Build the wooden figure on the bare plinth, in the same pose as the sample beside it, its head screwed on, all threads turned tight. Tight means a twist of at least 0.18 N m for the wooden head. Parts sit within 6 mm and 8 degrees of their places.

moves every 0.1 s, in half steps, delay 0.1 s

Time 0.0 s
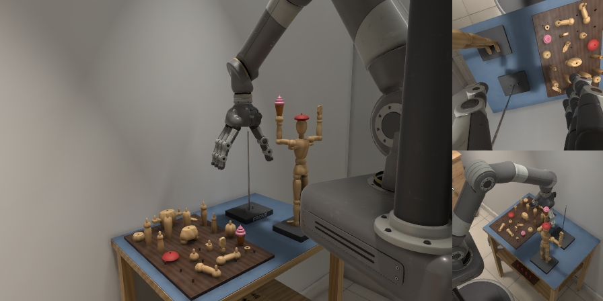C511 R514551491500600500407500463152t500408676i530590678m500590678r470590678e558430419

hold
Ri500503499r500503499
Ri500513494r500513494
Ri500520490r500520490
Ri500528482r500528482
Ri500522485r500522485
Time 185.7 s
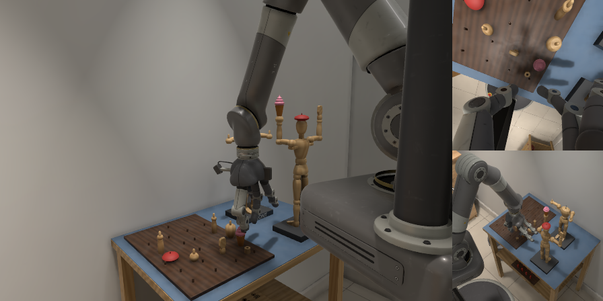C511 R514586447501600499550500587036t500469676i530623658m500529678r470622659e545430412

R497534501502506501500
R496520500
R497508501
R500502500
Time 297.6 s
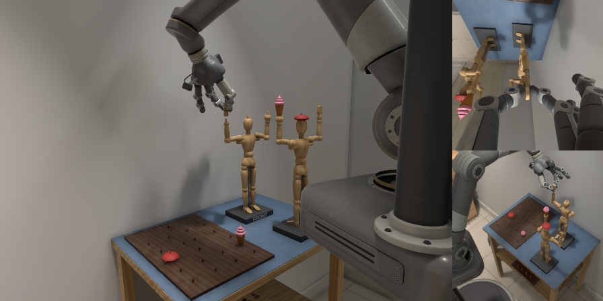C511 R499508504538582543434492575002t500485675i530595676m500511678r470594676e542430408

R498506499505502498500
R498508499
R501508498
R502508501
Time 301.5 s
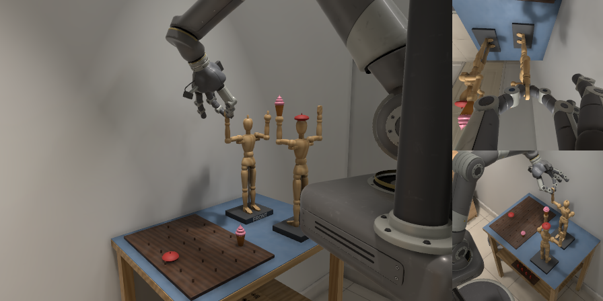C511 R500513503539581544434491575002t500485675i530595676m500511678r470594676e542430407

hold
R499500504
R498500506
R498500506
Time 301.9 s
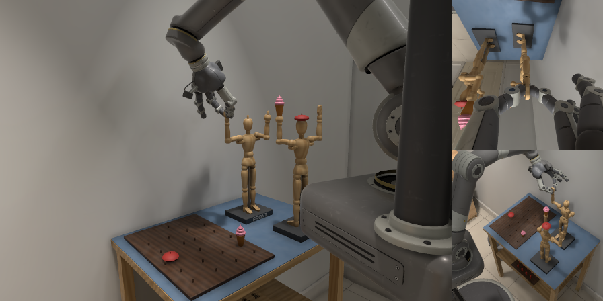C511 R500513503539581544434491575002t500485675i530595676m500511678r470594676e542430407

R499500504
hold
hold
Rt500507497m500490496
Rt500502499m500496499
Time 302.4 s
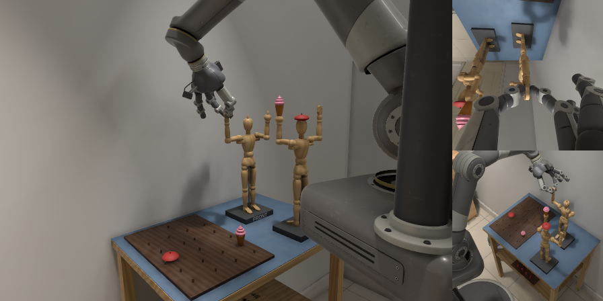C511 R499513504539581544434491575002t500485675i530595676m500511678r470594676e541430408

Rt500499500m500501500
Rt500498500m500502500
Rt500497500m500503500
Rt500496500m500504500
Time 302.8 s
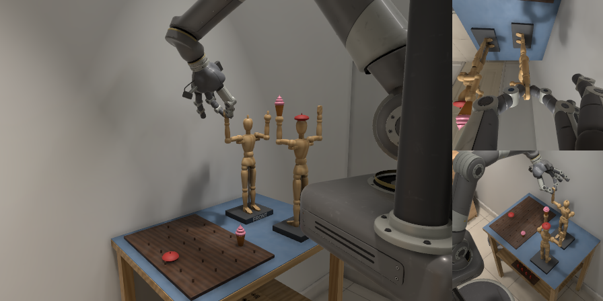C511 R499513503539581544434491575006t500483676i530595676m500513678r470594676e541430408

Rt500488500i500514493m500513500r500514493
Ri500517491m500513500r500517491
Ri500521488r500521488
Ri500517488r500518488
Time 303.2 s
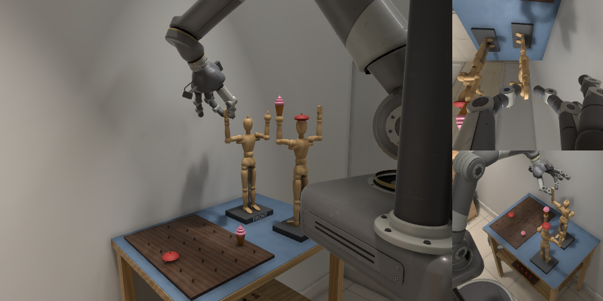C511 R499513503539581544434491575027t500474676i530608670m500524678r470607670e541430408

Ri500513490r500513490
Ri500508493r500508493
R499500497i500505496
R490498488r500505496
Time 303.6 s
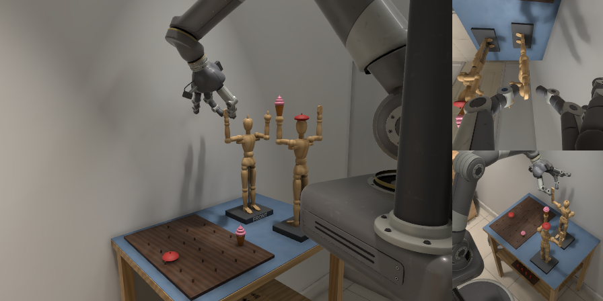C511 R499513503539581544434491575033t500471676i530623659m500527678r470620661e541430408

R478494473i500501499
R467496452500504500500
R458502434498510499500
R457512420498516499500i500503497
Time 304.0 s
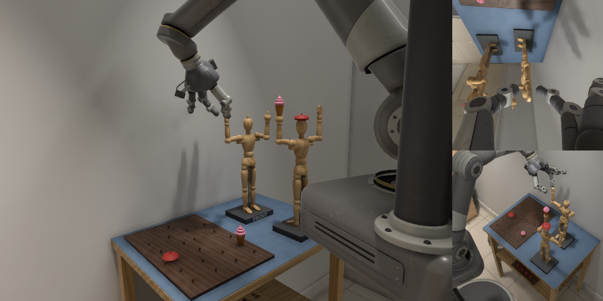C511 R494513495540581543436491576033t500471676i530622659m500527678r470623659e540430405

R458522412498520499500
R458534410498524499500
R460542413498528499500
R463554422496530499500
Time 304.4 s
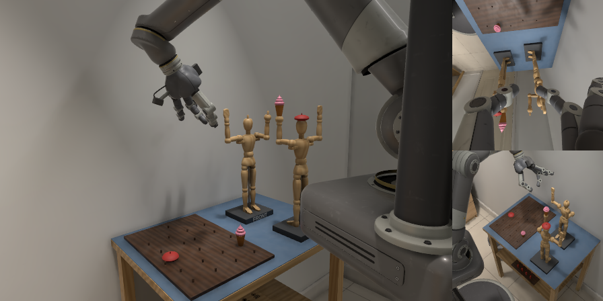C511 R485518476547581536449491586033t500471676i530622659m500527678r470623658e533432402

R469564433496530499500
R487578448498532499500
R506592462497532501500
R522598476497532501500e481530534
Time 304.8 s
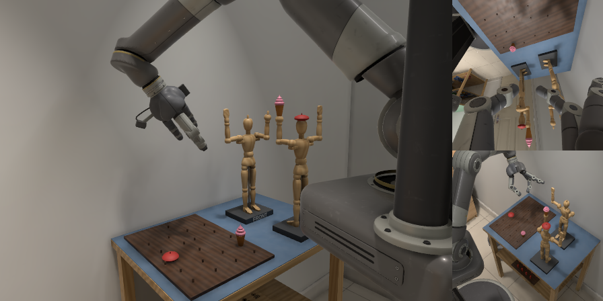C511 R480534462554581523471493595033t500471676i530622659m500527678r470623658e523439403

R534598483497532501500
R538596489497530501500
R542596490497528501500
R545594493497526501500
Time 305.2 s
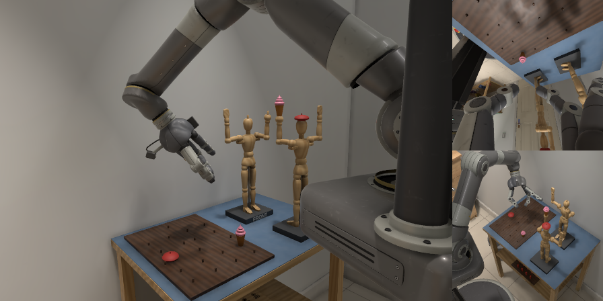C511 R487556458558581508494494600033t500471676i530622659m500527678r470623658e519445410

R548592496499522504500
R548584498499516504500
R546576498499512502500
R542560501
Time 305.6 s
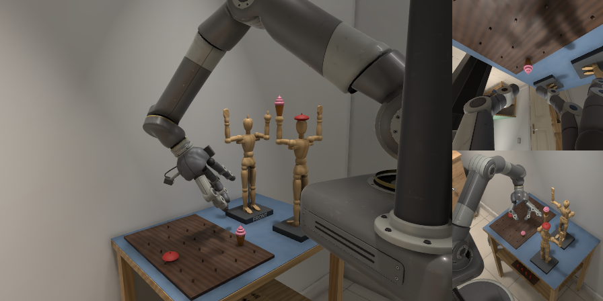C511 R497575457558581498509495599033t500471676i530622659m500527678r470623658e518452417

R538548501
R532534501
R526522503
R516512504
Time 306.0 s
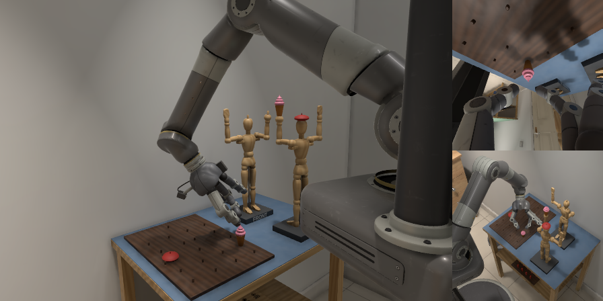C511 R505585457558582497511495599033t500471676i530622659m500527678r470623658e518454421

R508504501
R503502499
R500500500
hold
hold
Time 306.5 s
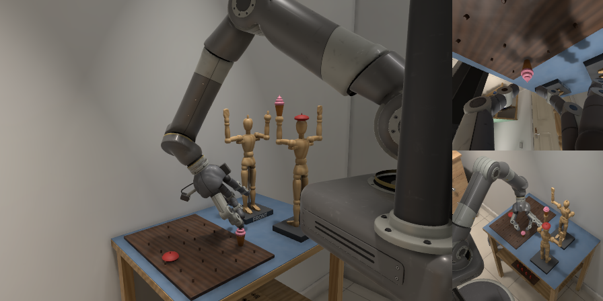C511 R507586458558582498511495599033t500471676i530622659m500527678r470623658e518454421

R500508500
R500518500
R502530501
R502534501
